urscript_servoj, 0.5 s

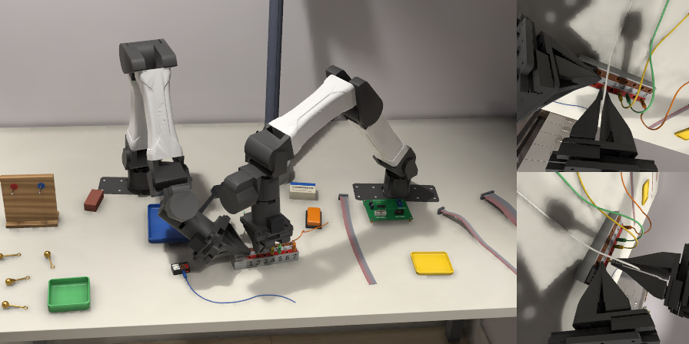R joints 19 9 142 -13 48 48, 325 -59 30, 24 80 -55, 6 55 83, 0. L joints 48 40 67 72 98 74, 336 -35 45, 12 8 -99, -44 90 2, 5. Camera 1728 -114 1160, -83 4 -55, 2 100 5
servoj([0.3394, 0.1521, 2.4742, -0.2188, 0.8315, 0.8311]) # right
rq_move(255) # right
servoj([0.8415, 0.6977, 1.1672, 1.2597, 1.7118, 1.2978]) # left
rq_move(236) # left

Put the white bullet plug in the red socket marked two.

servoj([0.3394, 0.1525, 2.4742, -0.2191, 0.8301, 0.8311]) # right
servoj([0.8438, 0.7027, 1.1688, 1.2411, 1.7177, 1.2129]) # left
rq_move(255) # left
